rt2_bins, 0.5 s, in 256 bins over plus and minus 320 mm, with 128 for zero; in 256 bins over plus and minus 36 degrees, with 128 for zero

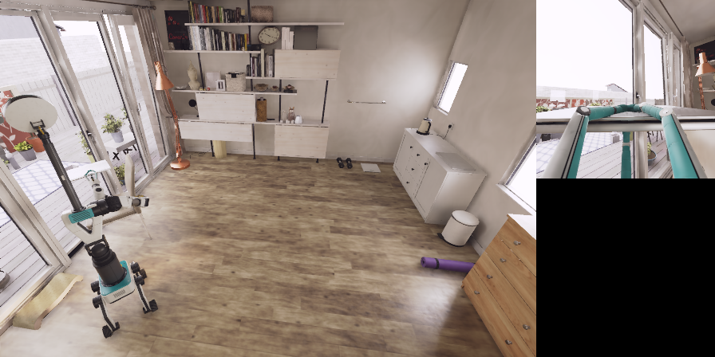R 721 -102 1074, 94 6 33, 22 -85 -47, 11, tips 0 -1 197, 2 5 198, -25 16 198. Base. Camera -1799 -330 2214, 68 -49 -54, -59 -81 0

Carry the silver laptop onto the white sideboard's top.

0 128 129 128 128 126 128 202 128 128 128 128 128 128 128 128 128 132 119 118
